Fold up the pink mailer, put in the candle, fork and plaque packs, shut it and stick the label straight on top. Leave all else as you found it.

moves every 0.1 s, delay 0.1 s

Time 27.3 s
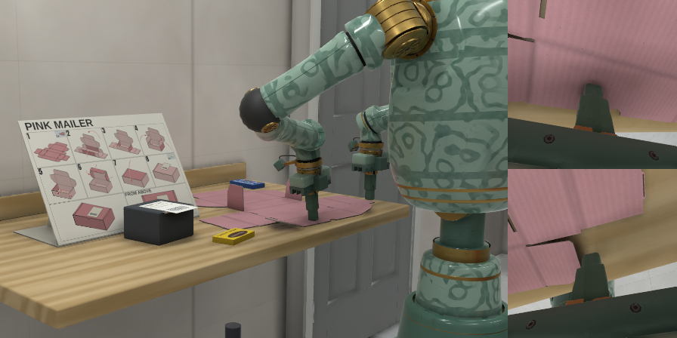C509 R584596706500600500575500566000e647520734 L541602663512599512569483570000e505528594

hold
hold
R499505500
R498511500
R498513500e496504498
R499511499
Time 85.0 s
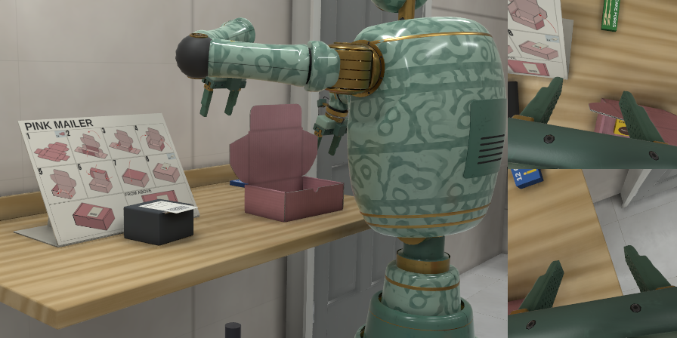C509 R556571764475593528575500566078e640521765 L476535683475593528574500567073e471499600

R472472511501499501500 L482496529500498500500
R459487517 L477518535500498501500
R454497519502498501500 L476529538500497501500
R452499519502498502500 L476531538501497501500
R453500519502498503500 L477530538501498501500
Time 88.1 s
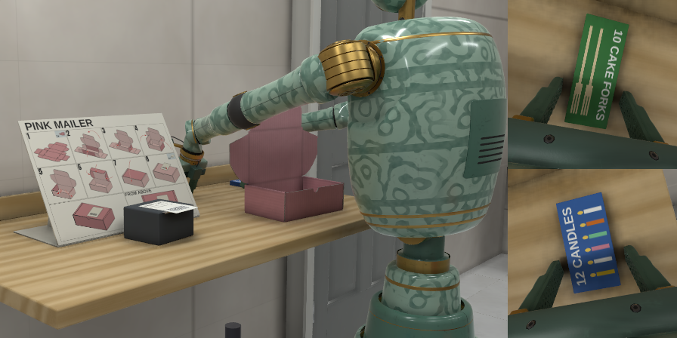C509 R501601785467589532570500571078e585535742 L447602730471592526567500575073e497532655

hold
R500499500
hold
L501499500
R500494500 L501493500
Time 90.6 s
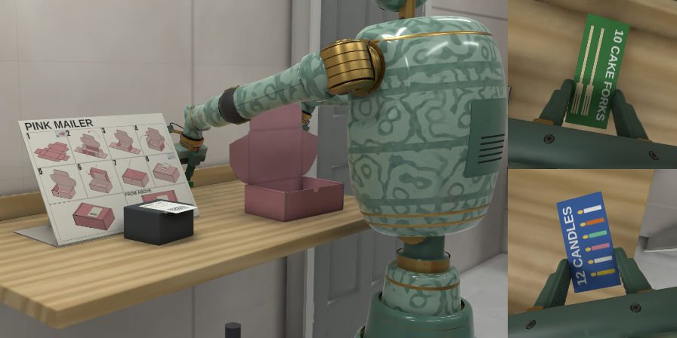C509 R525574777456589512526500596054e619528762 L447592730471592526567500575048e492528650

R531498487500482500500
R532498486499481500500
R534498484499481499500
R535498483499481499500
R536499479499481500500
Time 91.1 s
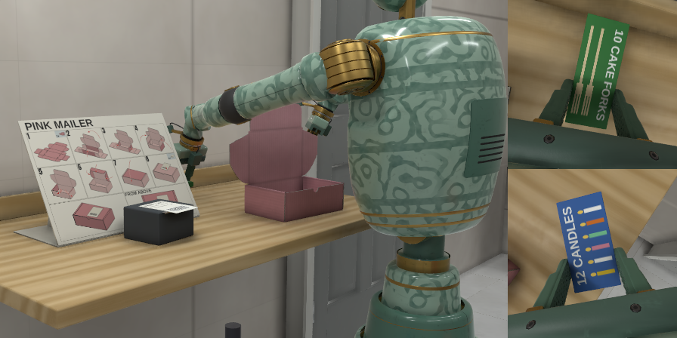C509 R542573770455589497493500600054e637527764 L447592730471592526567500575048e492528650

R537500476500481500500
R540501472500481500500
R541501468499482500500
R540501464499482500500
R537502460499483499500
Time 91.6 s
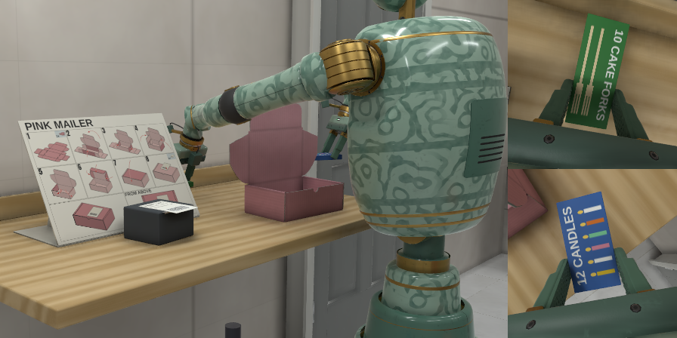C509 R562573756458589483460499592054e656524762 L447592730471592526567500575048e492528650

R528503454499484499500
R514502450499486500500
R496501450499489500500
R480500452499492499500 L500497500
R469500457500495500500 L500485500e493491496
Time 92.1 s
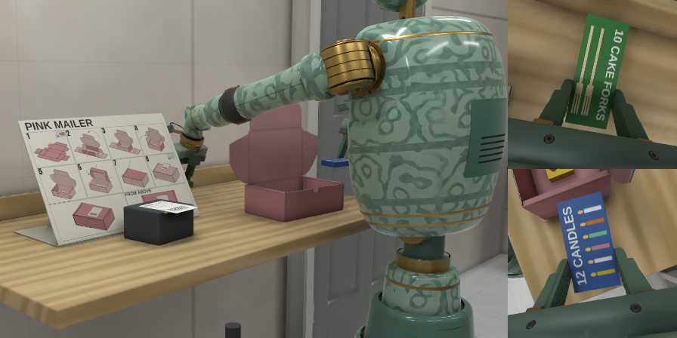C509 R570574731464589472439500579054e663523760 L447592730471592526567500575048e492528650

R464499461500497500500 L500471500e488485493
R462498462500497500500 L500456499e487480492
R462498464 L500448499
R462499464500498501500 L501444499
R463500464500498501500 L502444500
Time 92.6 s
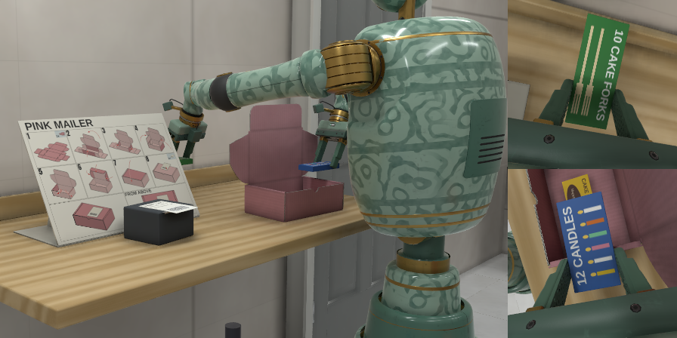C509 R550574710466589470434500576054e634533762 L446572730471592526567500575048e486520647

R465505466500498501500 L501444500
R471514471 L501443499
R483527483 L506444497500503500500
R495537494 L513448493500506500500e493473492
R501536499 L523459488500511500500
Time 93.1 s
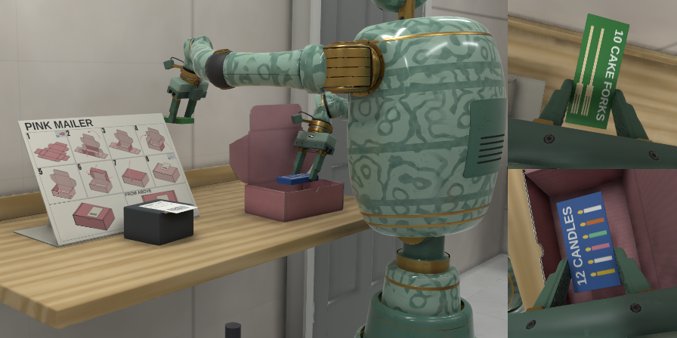C509 R535583696467589469432500574054e612541755 L448543729472592527569499573048e484507646

R502530500 L532471482499516500500
R501521500 L536481479499519500500
R501513500 L537486478499520499500
R501509501 L537489479499520499500
R501507500 L536491480499519499500
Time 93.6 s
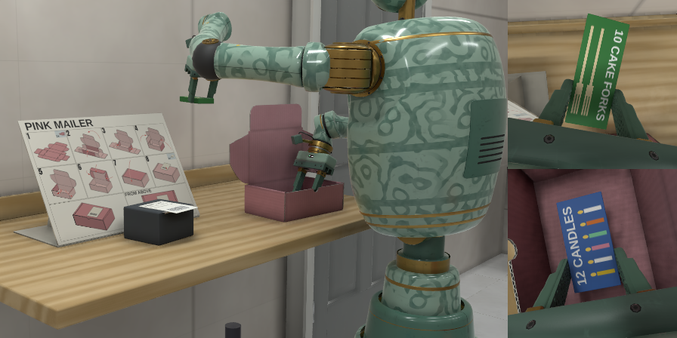C509 R536595696466589469433500574054e616549751 L465530719481592534588500548048e477501633

R501504500 L536492480499520499500
R500501500500499500513 L535493480500520499500
R500500500 L535494481500520499500
R500497500 L534496482499519499500
R501486500 L533496483499519500500
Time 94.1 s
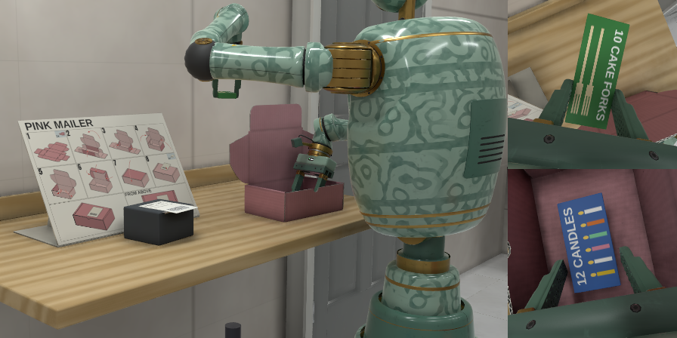C509 R536597696467589469432500573067e616550751 L484526709494592539599500514048e474502623

R501473500 L532497483500520500500
R501459500 L532498483500520499500
R503453503500502499500 L531498483499520499500
R513459514501507498500 L531499484499520500500
R526470525501512496495 L530499484500519500500
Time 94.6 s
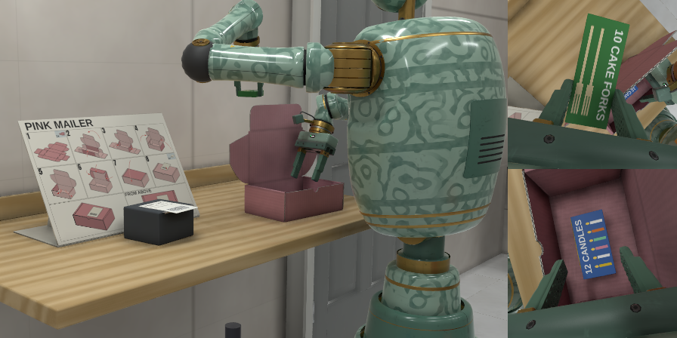C509 R537578698466589470434500575067e613541756 L500524701508592538598501478048e472502618

R534480531501515495500 L531499484500519499500e500506499
R537486534502516494500 L531500483499520499500e500506501
R539488536502517494500 L530500483499520500500e500504502
R539489537502518494500 L529500483499520500500
R540489537502518494500 L530500483500520499500
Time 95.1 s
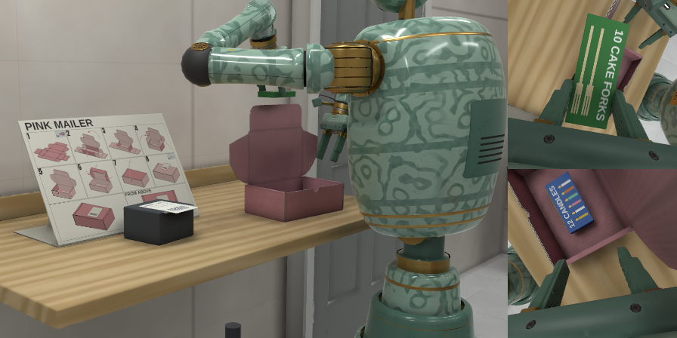C509 R555569715467593483459502591062e631528764 L516524692521592533584501445048e472504617

R539489536502517494500 L528505484500518499500
R535488534502518494500 L521519488499513500500
R527485531502518493500 L513534493499508500500
R508478521501517493500 L506543497500504499500e502537495
R490473512501517494500 L501545498e504539493
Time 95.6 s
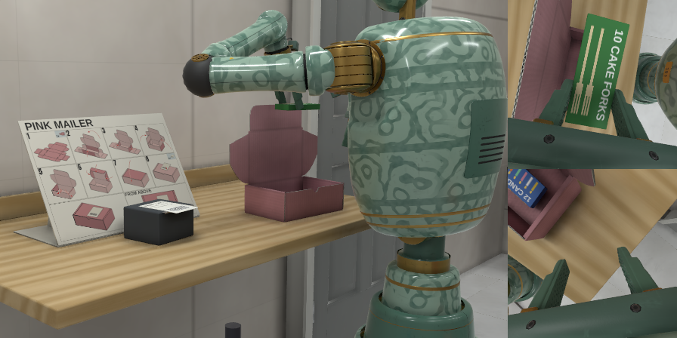C509 R572562733473596496490502600062e652516764 L527535686528592526568500427048e473511618

R481474505502514495500 L499545499e505536491
R482479501502510496500 L499545499e507535490
R490488500501505498500 L500545499e509534489
L501545500e510533489
R500500500 L501544500e512532488
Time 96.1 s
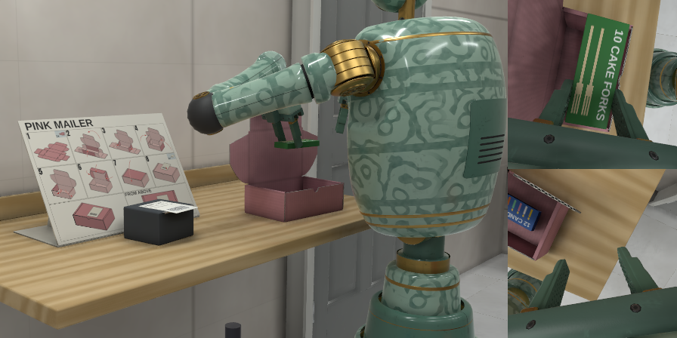C509 R565551735480598502509500600062e640508767 L527560686529592526568499426048e476531613

L501545500
L499545499
L499544499
L500538500
L501530500
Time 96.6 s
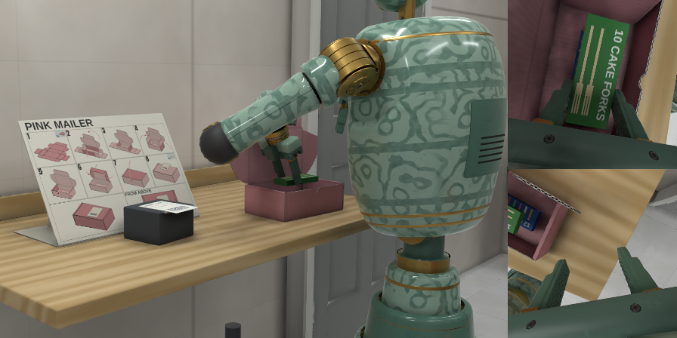C509 R565552735480598502509500600062e640508767 L527584686529592526568499426048e483547607

L500517500
hold
hold
hold
L500503499
L500507499
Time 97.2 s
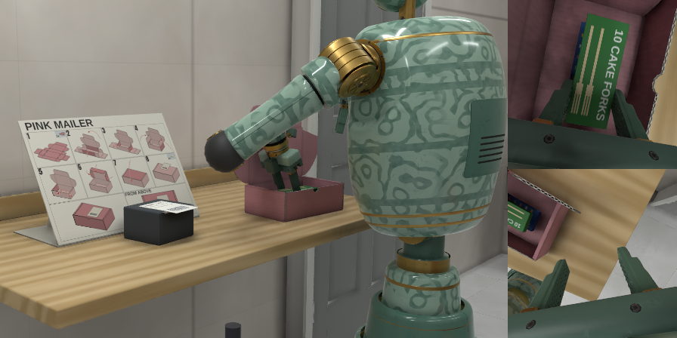C509 R565552735479598502509500600062e640508767 L527590686529592526568500426048e486551605

L501508500
L501507500
L500504500
L500501500500500500513
L500500500
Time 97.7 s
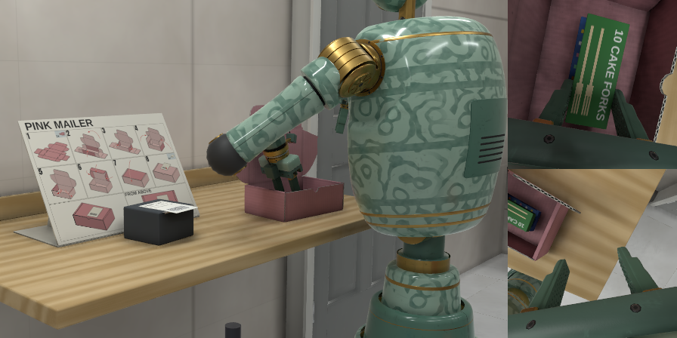C509 R565552735480598502509500600062e640508767 L527594686529592526568500426049e487553604

hold
hold
L500497499
L500487499
L500474499e493490505
L498462498
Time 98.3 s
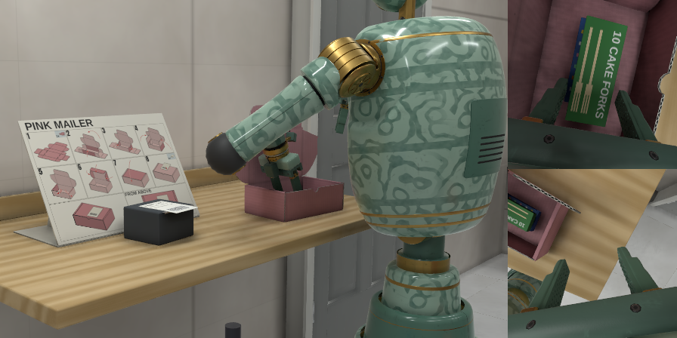C509 R565552735480598502509500600062e640508767 L527592686529592526568500426061e486551604

L494457494499497501500
L482465484498492501500
L470476474497487501500
L463485469496484501500
R500499499 L461488467496483501500
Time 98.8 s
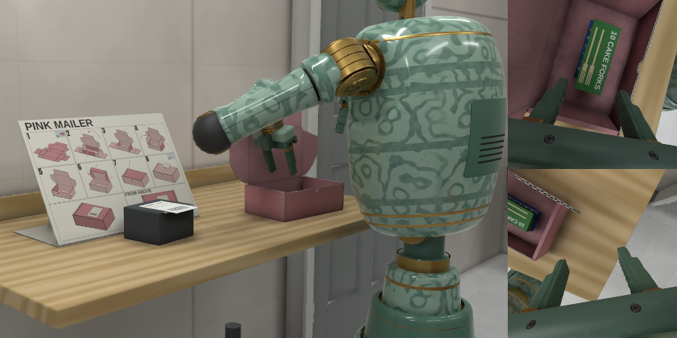C509 R565552735479598502509500600062e640508767 L520574679524593527576499434061e479539599

L461490467496483501500
L462490467496483502500
L461490466496483502500
L462489467496483502500
L465487471496483502500
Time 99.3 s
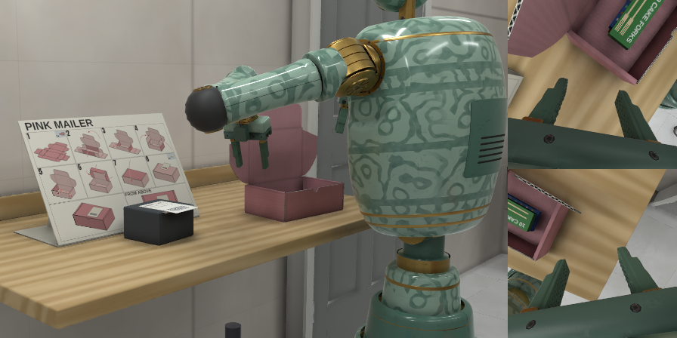C509 R565551735479598502509500600062e640508767 L499568662513595527592498462061e478525576

L470484479496483501500
L480478497496484501500
L491473513496485502500
L498475520497487502500
L501480518497490501500
